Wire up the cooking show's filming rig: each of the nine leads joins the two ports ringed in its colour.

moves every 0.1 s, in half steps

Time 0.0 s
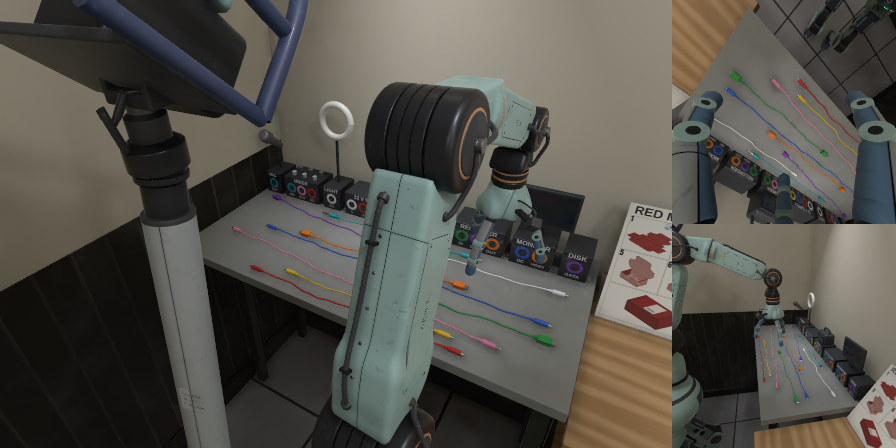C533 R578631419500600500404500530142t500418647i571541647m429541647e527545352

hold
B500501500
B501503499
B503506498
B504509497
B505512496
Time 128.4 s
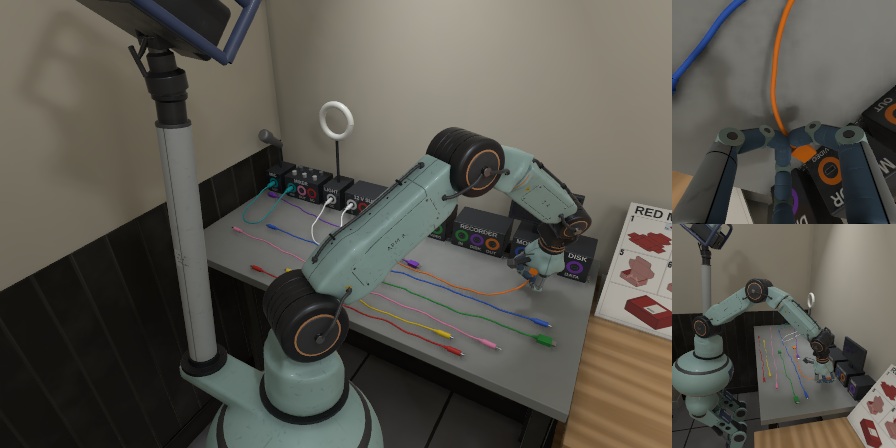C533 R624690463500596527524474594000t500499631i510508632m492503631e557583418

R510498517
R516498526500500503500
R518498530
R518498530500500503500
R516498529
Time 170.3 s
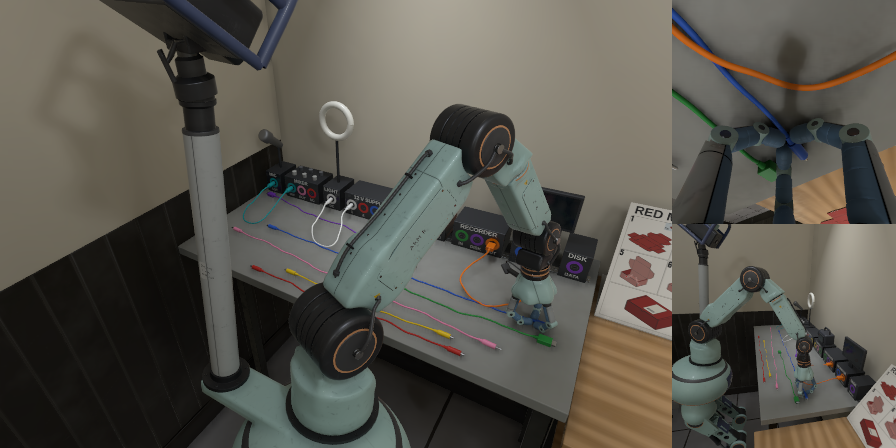C533 R615699434514599492598485491009t500493631i514508632m487507633e557572413

Rt500499501m501499499
Rt500508494i486492490m514492489
Rt500516485i476486477m525486476
Rt500522479i471483467m528484467
Rt500518484i475484474m523487476
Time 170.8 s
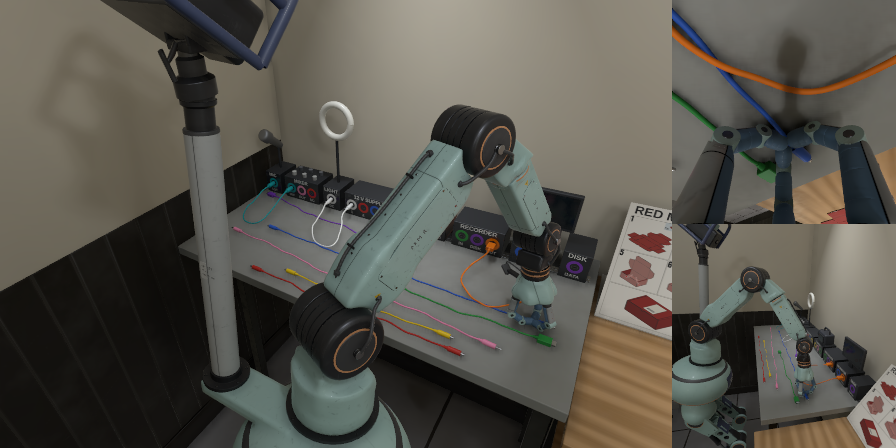C533 R616699434514599492598485491000t500497629i509507630m493504629e557572413

Rt500515489i480487481m520489482
R500498500t500514489i480487482m519489483
R500494500m520489482
R500486500t500515488i479486480
R500476500
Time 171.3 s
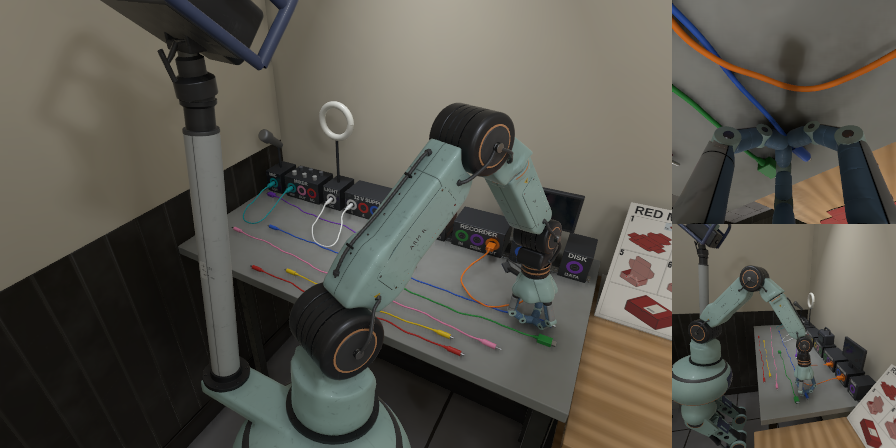C533 R615697434514599492598486491000t500496630i509507631m493504630e557571412

R500468500m520489481
R500452500
R500438500
R500434500
R500440500
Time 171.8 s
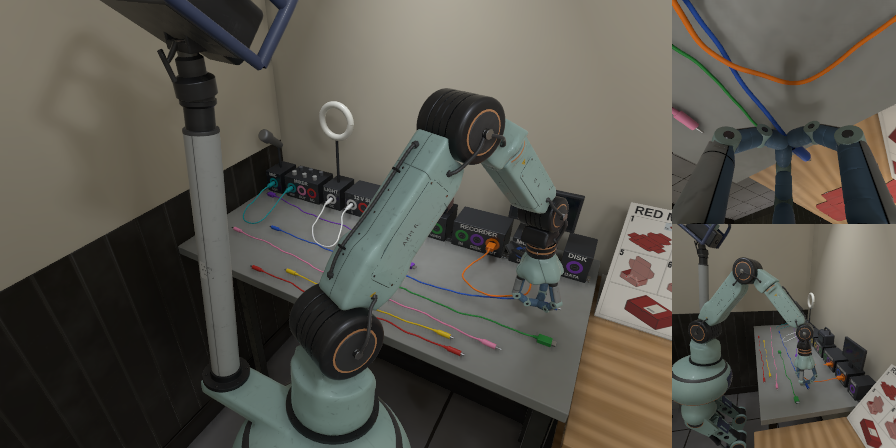C533 R615682434514599492598485490000t500496630i509507631m493504630e551564409

R500458500
R500474500
R500484500
R500490500
hold
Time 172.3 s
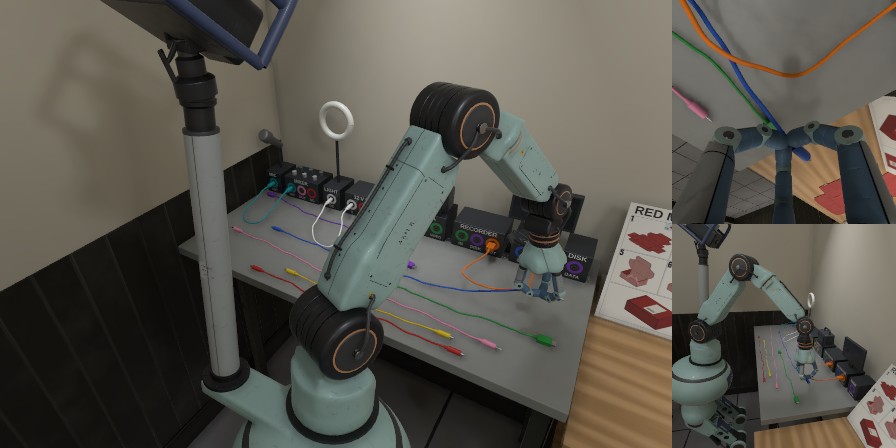C533 R615676434514599492598485490000t500496630i509507631m493504630e547561407

hold
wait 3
R500500503502498501500
R500500507502492501500
R499500512502484501500
R498500516502478501500
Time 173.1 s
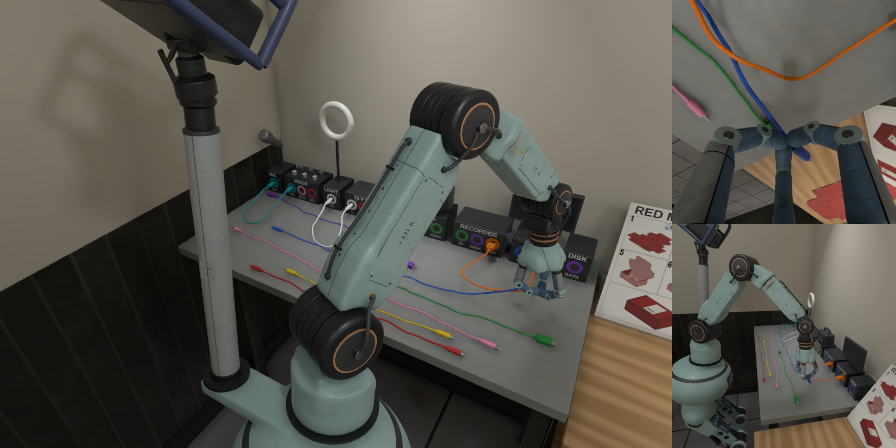C533 R615676436513599494599486499000t500496630i509507631m493504630e547561407

R498502520502470501500
R498502523500466503500
R497500525500464503500
R497500525503464502500
R497502525504462501500
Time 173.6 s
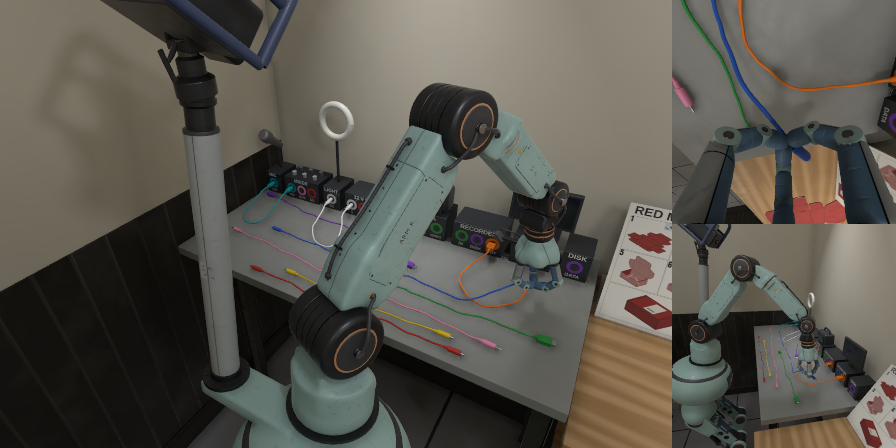C533 R614677443513599500594488531000t500496630i509507631m493504630e547561408

R497502525503464500500
R496500526503464500500
R497500528503462500500
R498502526501462498500
R498502526501464498500
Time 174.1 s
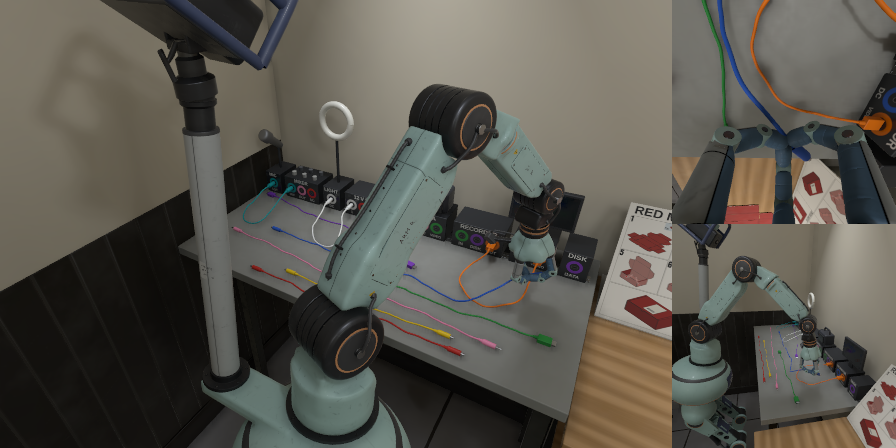C533 R613677450513599506578487562000t500496630i509507631m493504630e548562410

R497500525503464500500
R497500525504464498500
R497500525502464497500
R496502526502464497500
R496502526502462497500
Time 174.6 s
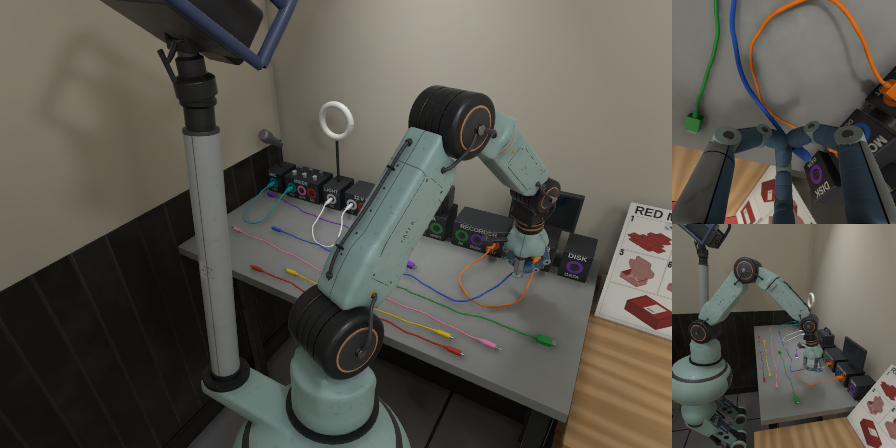C533 R612677457512599512552484584000t500496630i509507631m493504630e548563411

R498500526502462497500
R500500524504464495500
R498506526504466495500
R500518527502470494500
R505532528501474496500
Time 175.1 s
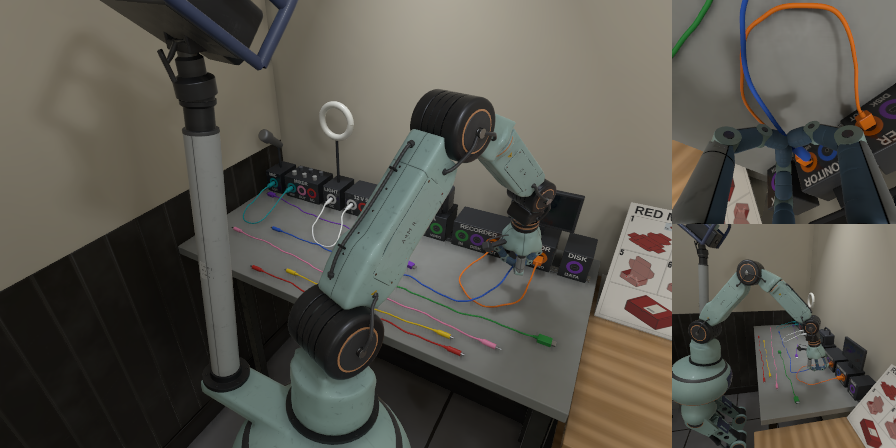C533 R612680465511598517522480596000t500496630i509507631m493504630e549565414

R508544526501484498500
R510548520
R509540514
R506528509
R504518505
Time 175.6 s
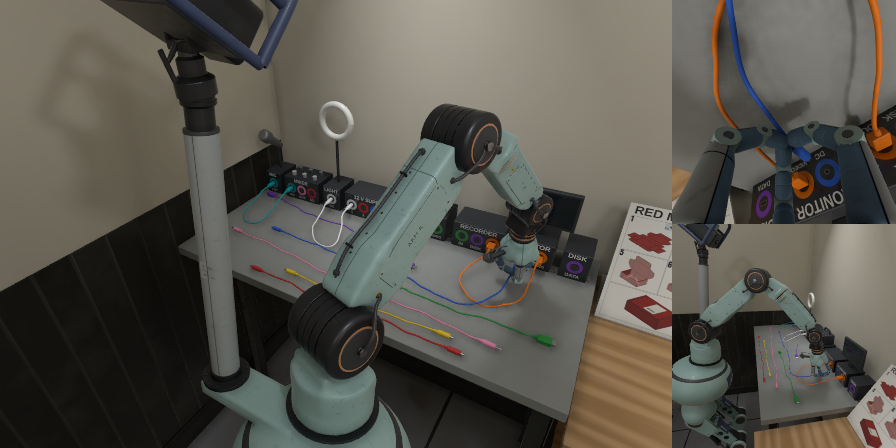C533 R614690469511598518517480597000t500496630i509507631m493504630e554573419

R502508504
hold
hold
hold
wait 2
R504500508
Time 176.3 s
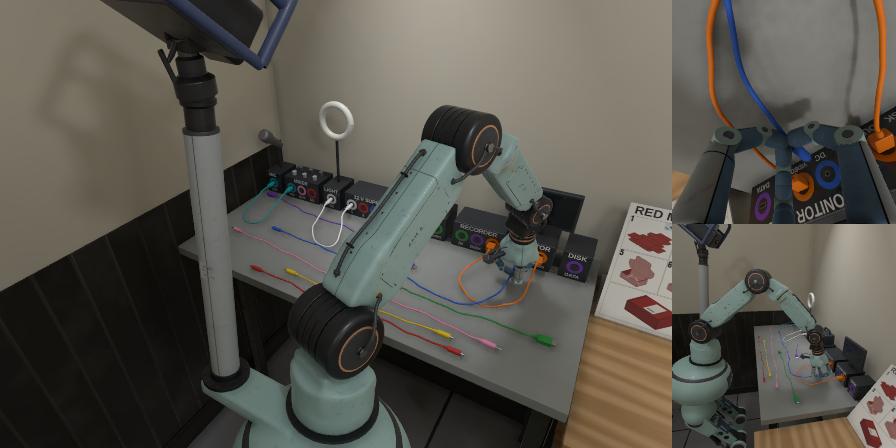C533 R615691470511598518517480596000t500496630i509507631m493504630e555574419

R510500517
R516500526498500499500
R519498531
R518498530
R516498526
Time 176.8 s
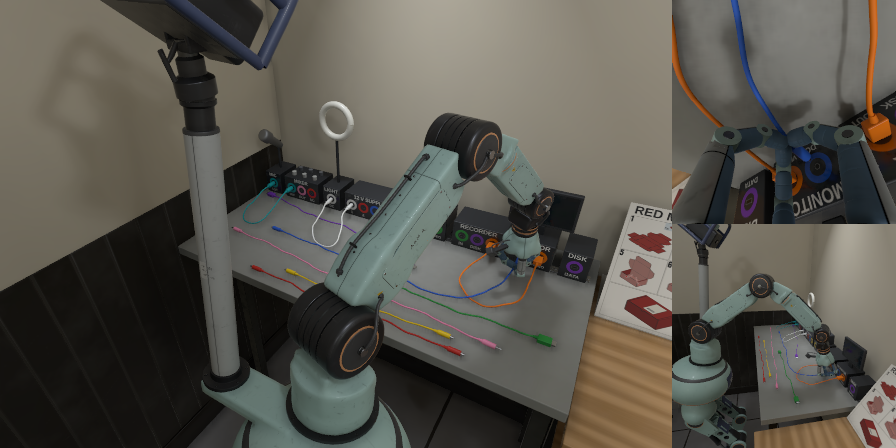C533 R619691477511598518517481597000t500496630i509507631m493504630e556578422

R513498519
R509500514
R506500509
R504500505
R505502504
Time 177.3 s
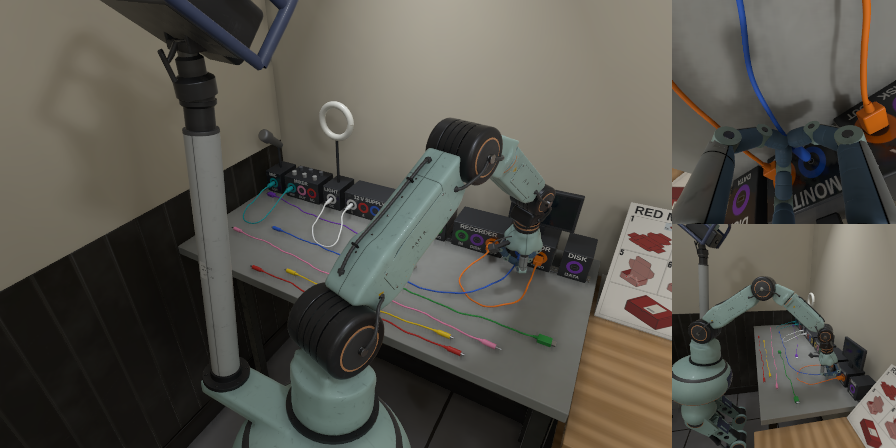C533 R621691480511598518517481597000t500496630i509507631m493504630e558581424

R505502504
hold
R502500504
R502500504
R502500504t500516487
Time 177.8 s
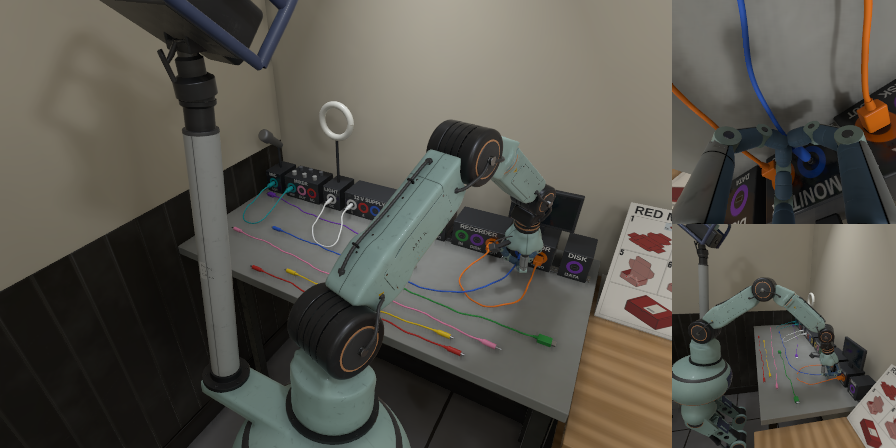C533 R622691481511598518517480597000t500496630i509507631m493503630e558582424

Rt500518485i477485476m523487477
Rt500520482i474484472m525486473
Rt500522479i472483467m527485468
hold
hold
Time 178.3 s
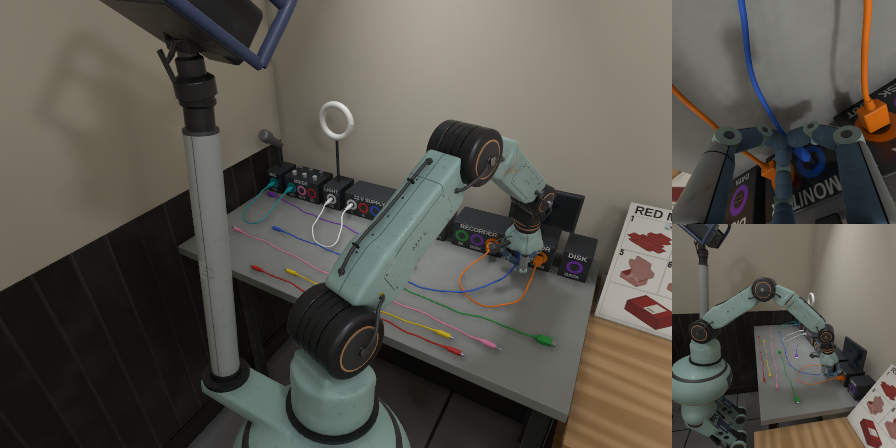C533 R622691481511598518517480597000t500497630i509507631m493503630e558582424

R502498504502500497500
R504496505505500496500
R504496508508500496500
R504496508508500496500
R506496509505500496500
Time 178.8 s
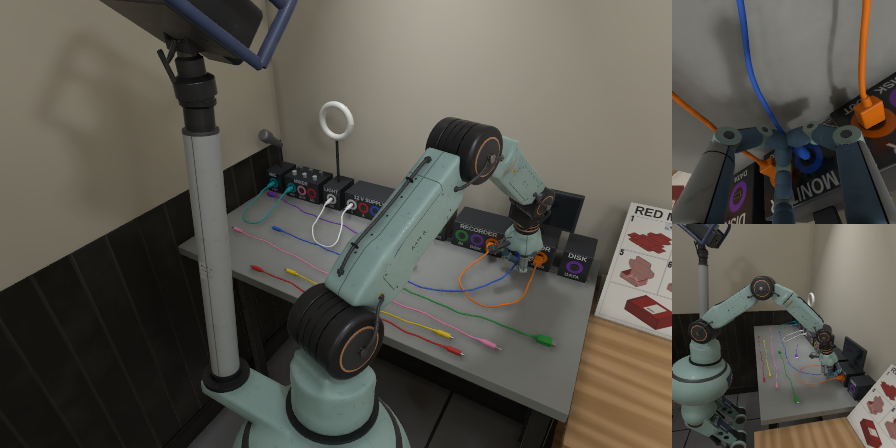C533 R622690481514596523516475595000t500496630i509506631m493503630e557581424

R507498510505500496500
R509498511505500496500
R509496511505500496500
R508496513
R508496513505500496500
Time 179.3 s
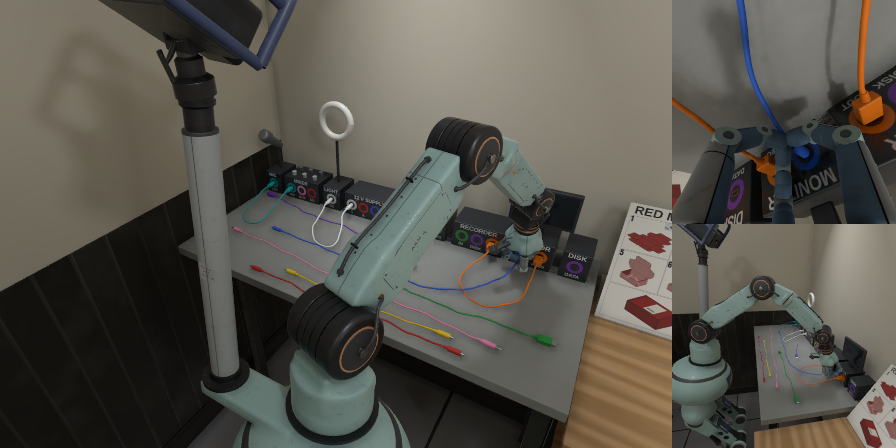C533 R623690483516595526516472595000t500496630i509505631m493503630e558580423

R509498514
R509498514
Ri472484467
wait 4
R507498510
R505498506
R503498502501500498500
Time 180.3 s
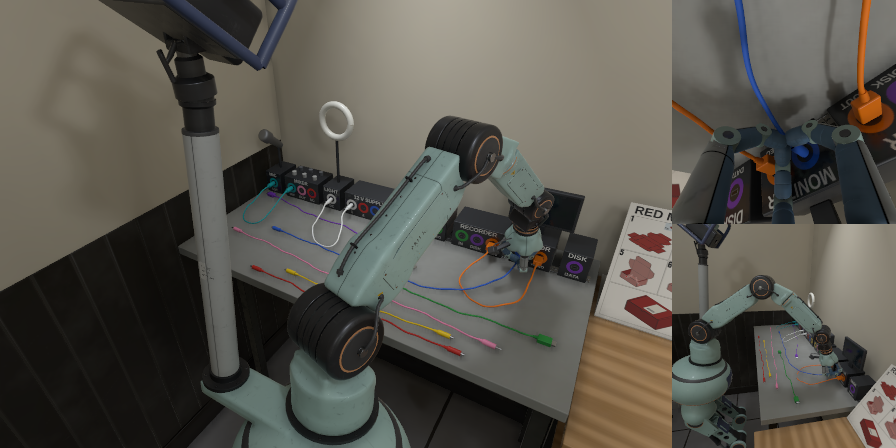C533 R623690483517595527515470594000t500496630i509505631m493503630e557580423

R500498497
R498498496
R496498495
Rm528485467
R498498496t500522478i472483466
hold
Rt500522478
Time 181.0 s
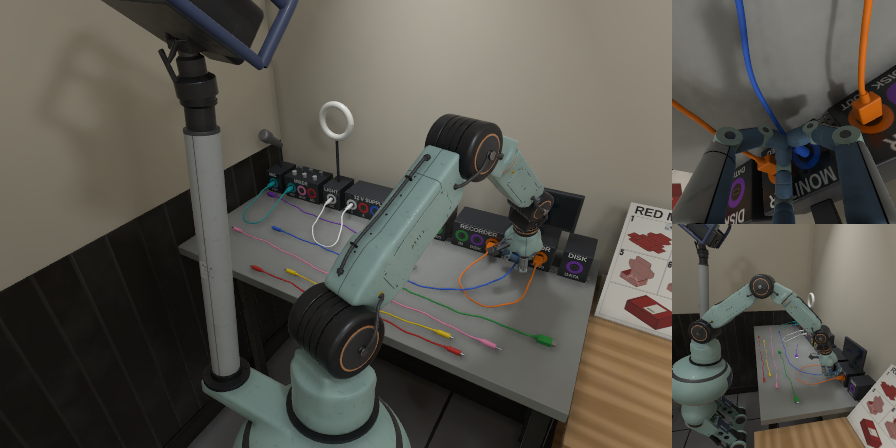C533 R623690482518595527515470594000t500497631i509506632m493504631e557579423

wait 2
Rt500519481i474483470m526485471
Rt500507491i485490485m515492486
Rt500490500i501499498m498501499
Rt500485502i507503501m491506502
Rt500484502i507504501
Rt500487502i507504501
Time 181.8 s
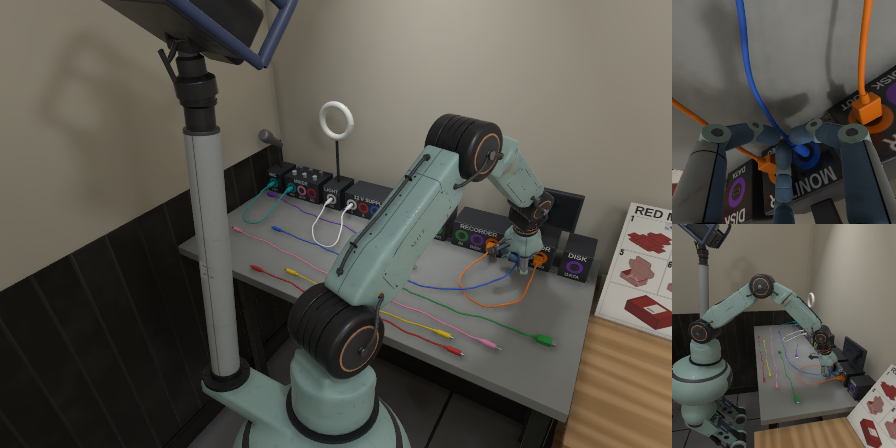C533 R622690482518595527515470594015t500484632i514508632m487507632e557579422

Rt500495501i503502501
Rt500501500i501500500
R498496499i499499500
R496488495
R492474487t500501500
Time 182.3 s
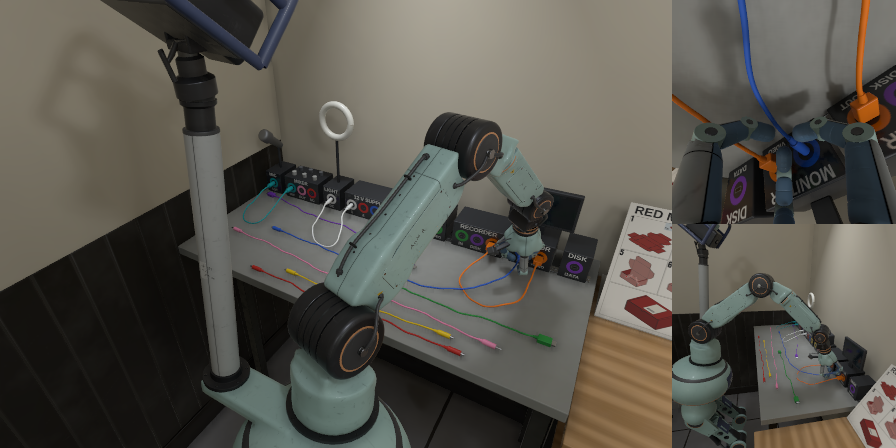C533 R622689481518594528515470594022t500481633i517509633m484509633e556578422

R487462481
R478450472500498500500
R467442464498494499500
R453450469494486498500
R442472485490476497500
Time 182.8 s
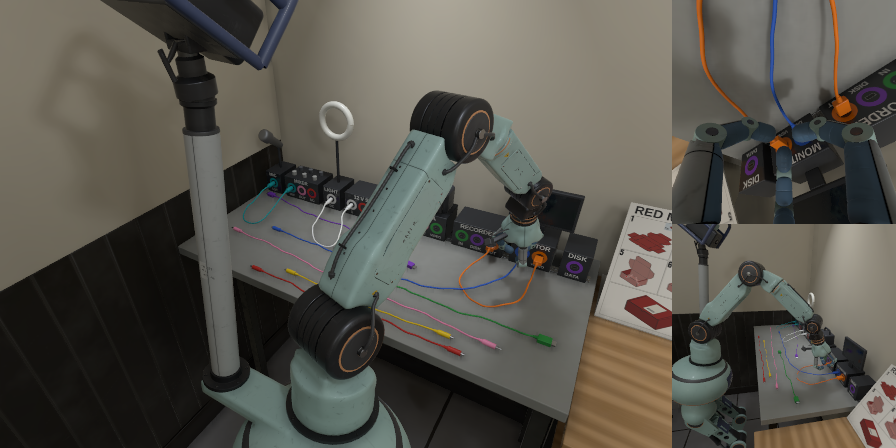C533 R614676474518595527510471595021t500481633i516509633m484509633e548565415

R438490500490468497500
R439496506490466497500
R441500507488466496500
R438500507488466496500
R438500507490466497500
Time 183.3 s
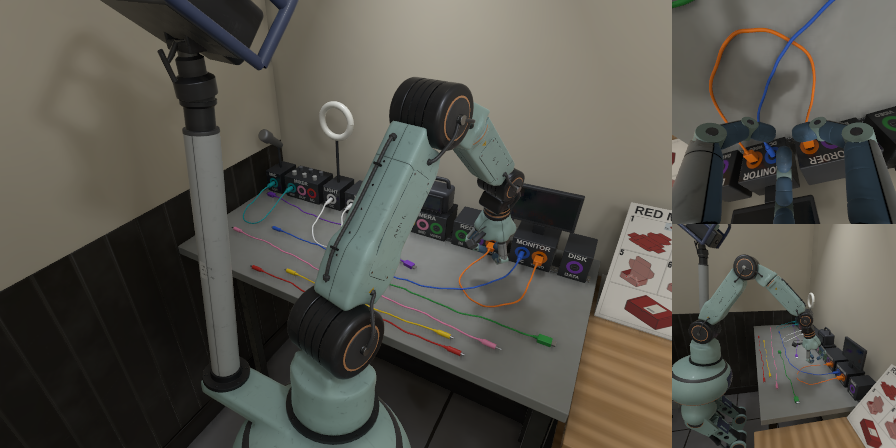C533 R597675474514597522478481596021t500481633i516509633m484509633e539560414

R441500507491466499500
R443500508491466499500
R440500508491466499500
R440502508491466499500
R441502507490466500500
